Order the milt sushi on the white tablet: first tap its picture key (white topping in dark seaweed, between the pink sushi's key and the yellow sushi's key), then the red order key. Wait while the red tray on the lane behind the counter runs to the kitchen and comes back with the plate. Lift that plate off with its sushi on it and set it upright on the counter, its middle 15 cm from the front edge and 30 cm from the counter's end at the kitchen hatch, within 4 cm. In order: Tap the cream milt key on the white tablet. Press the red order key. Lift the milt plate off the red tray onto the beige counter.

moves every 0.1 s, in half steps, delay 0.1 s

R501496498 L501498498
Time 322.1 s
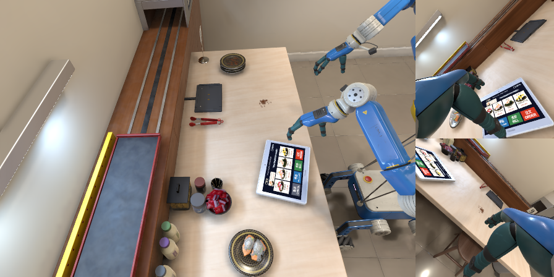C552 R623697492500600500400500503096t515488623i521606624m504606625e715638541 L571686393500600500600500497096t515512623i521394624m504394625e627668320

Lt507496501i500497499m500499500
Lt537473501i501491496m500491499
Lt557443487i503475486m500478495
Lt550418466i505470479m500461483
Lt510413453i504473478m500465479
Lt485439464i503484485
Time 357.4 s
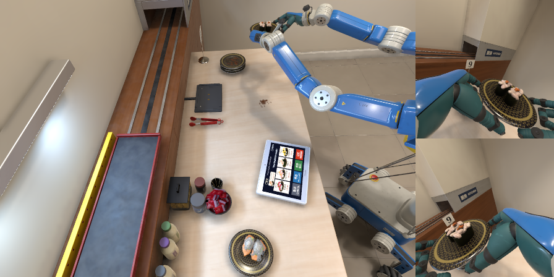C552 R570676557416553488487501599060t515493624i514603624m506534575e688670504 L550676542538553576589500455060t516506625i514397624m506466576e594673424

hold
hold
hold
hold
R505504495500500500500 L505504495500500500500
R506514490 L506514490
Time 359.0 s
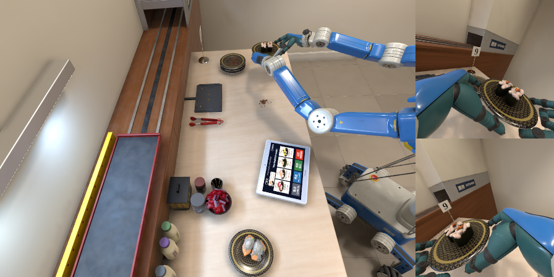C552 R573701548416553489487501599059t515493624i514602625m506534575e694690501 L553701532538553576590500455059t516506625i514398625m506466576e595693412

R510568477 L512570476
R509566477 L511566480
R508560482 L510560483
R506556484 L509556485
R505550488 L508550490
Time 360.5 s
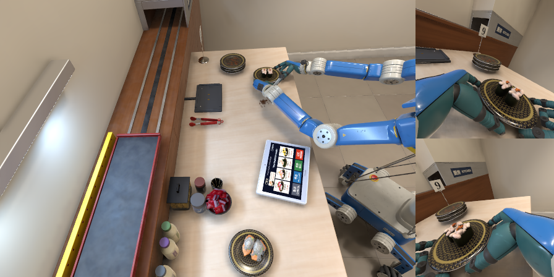C552 R576735541416553488487501599059t515493624i514602625m506534575e697704491 L556735525538553576589500455059t516506625i514398625m506466576e602706406

hold
R504494499501490502500i500499500e505484519 L504494499501498502500t499506498i501495499m501492497
R507494502501484502500i501500500 L503494497501496502500i501494498
R513494511502484501500t500498500i500502499 L498494494m500493499
R520498511t500495499i500505498 L491494490i502499500m500497502
R522496515 L484494486
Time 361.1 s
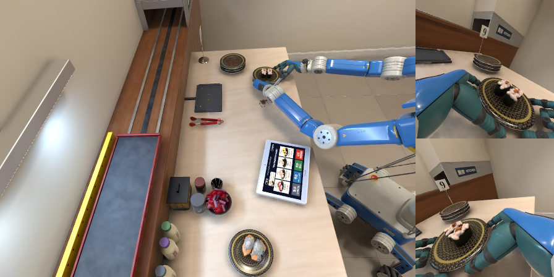C552 R576735542417553482479500598059t515493624i514600625m506534575e699701495 L555735525536553577590500457071t515512623i515393623m506458573e602707405

R524492514t500496499i500506498m500503500 L480492480e485492489
R530480513i501505498m500505501 L481480476i499502501e480494480
R536466511m500505501 L484464471e481496474
R538436503m500505500 L493436467
R535410493m500504499 L501410463
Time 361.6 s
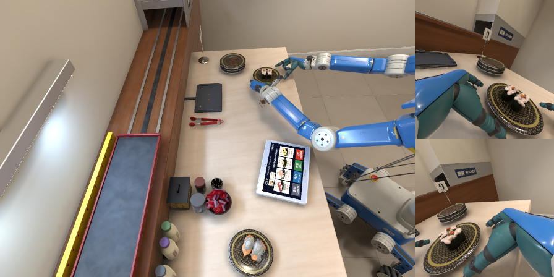C552 R582732545417553482478500598067t515487623i515602625m506539576e706702499 L551732520536553577590501457072t515512623i515394624m506456575e598706401

R534394481m500503498 L511392464
R529388478m500502499e533478533 L514388465
R525396477 L517396471
R522410482 L514412476
R517432485 L512432482
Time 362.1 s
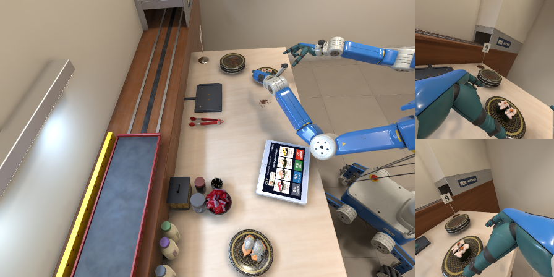C552 R590708542417553482478499598070t515487623i515601625m506543574e715699506 L552708512536553577590501457072t515512623i515394624m506456575e594705392

R512448491 L509448485
R506472492 L506470492
R503486497
hold
hold
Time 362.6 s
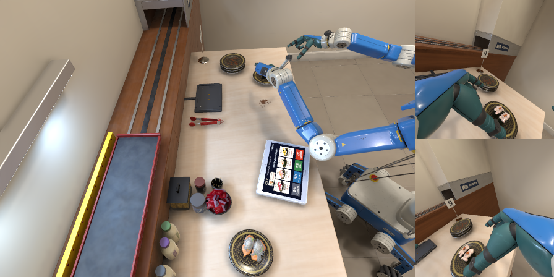C552 R592698539417553482478500598070t515487623i515601625m506543574e717697508 L554698509536553577590501457072t515512623i515394624m506456575e591703390

hold
hold
hold
L504496499
L504496501
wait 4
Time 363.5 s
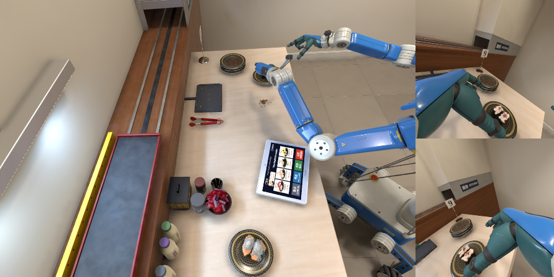C552 R592698540417553482478500598070t515487623i515601625m506543574e717697508 L554698509536553577590501457072t515512623i515394624m506456575e592703391

hold
hold
hold
hold
hold
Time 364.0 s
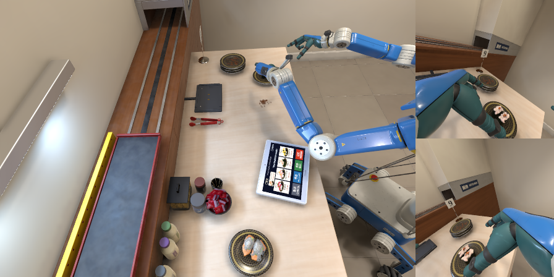C552 R592698540417553482478500598070t515487623i515601625m506543574e717697508 L554698509536553577590501457072t515512623i515394624m506456575e592703391

hold
hold
hold
hold
hold
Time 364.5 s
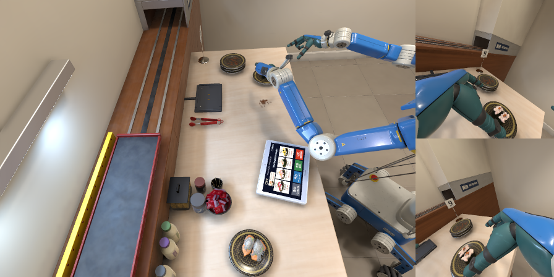C552 R592698540417553482478500598070t515487623i515601625m506543574e717697508 L554698509536553577590501457072t515512623i515394624m506456575e592703391

hold
hold
hold
hold
hold
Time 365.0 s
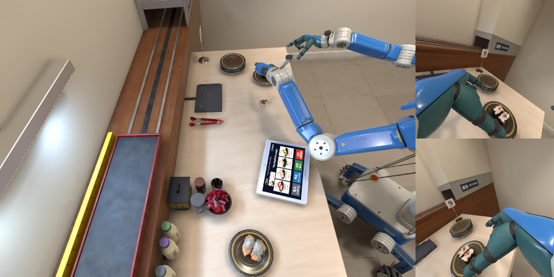C552 R592698540417553482478500598070t515487623i515601625m506543574e717697508 L554698509536553577590501457072t515512623i515394624m506456575e592703391

hold
hold
hold
hold
hold
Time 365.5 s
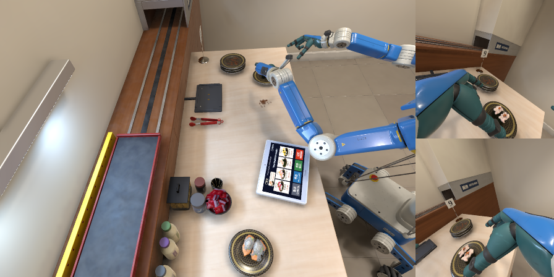C552 R592698540417553482478500598070t515487623i515601625m506543574e717697508 L554698509536553577590501457072t515512623i515394624m506456575e592703391

hold
hold
hold
hold
hold
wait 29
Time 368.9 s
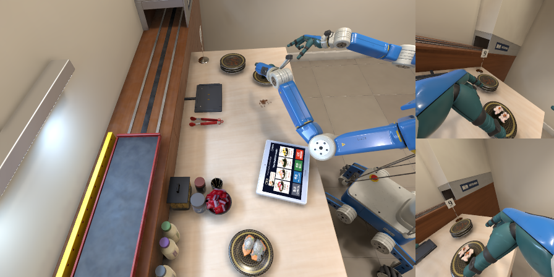C552 R592698540417553482478500598070t515487623i515601625m506543574e717697508 L554698509536553577590501457072t515512623i515394624m506456575e592703391

hold
hold
hold
hold
hold
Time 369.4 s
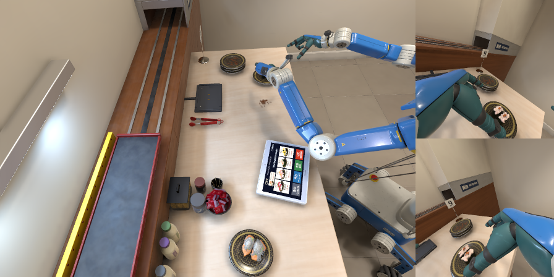C552 R592698540417553482478500598070t515487623i515601625m506543574e717697508 L554698509536553577590501457072t515512623i515394624m506456575e592703391

hold
hold
hold
hold
hold
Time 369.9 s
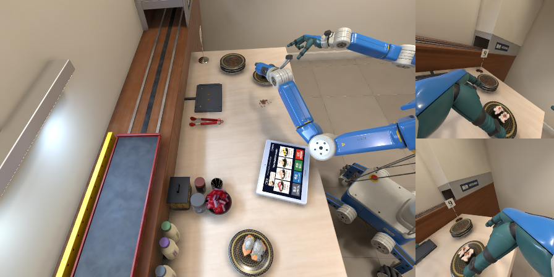C552 R592698540417553482478500598070t515487623i515601625m506543574e717697508 L554698509536553577590501457072t515512623i515394624m506456575e592703391

hold
hold
hold
hold
hold
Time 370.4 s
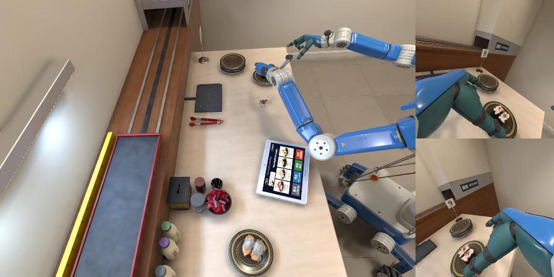C552 R592698540417553482478500598070t515487623i515601625m506543574e717697508 L554698509536553577590501457072t515512623i515394624m506456575e592703391

hold
hold
hold
hold
hold
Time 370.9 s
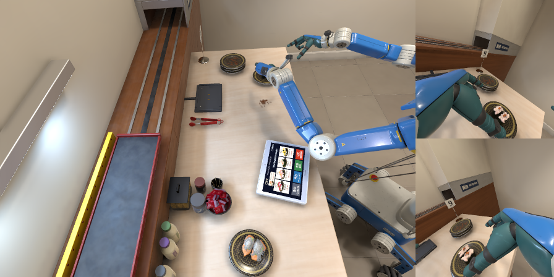C552 R592698540417553482478500598070t515487623i515601625m506543574e717697508 L554698509536553577590501457072t515512623i515394624m506456575e592703391

hold
hold
hold
hold
hold
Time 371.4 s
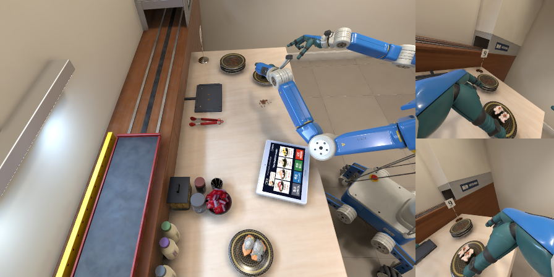C552 R592698540417553482478500598070t515487623i515601625m506543574e717697508 L554698509536553577590501457072t515512623i515394624m506456575e592703391

hold
hold
hold
hold
hold
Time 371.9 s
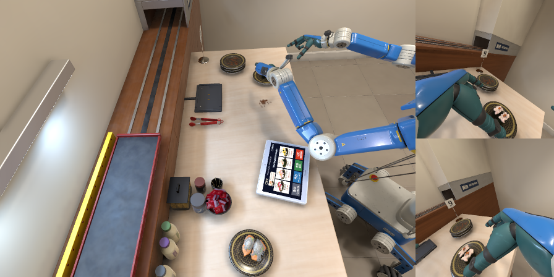C552 R592698540417553482478500598070t515487623i515601625m506543574e717697508 L554698509536553577590501457072t515512623i515394624m506456575e592703391

hold
hold
hold
hold
hold
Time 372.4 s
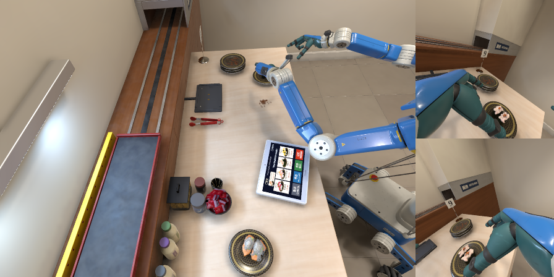C552 R592698540417553482478500598070t515487623i515601625m506543574e717697508 L554698509536553577590501457072t515512623i515394624m506456575e592703391

done
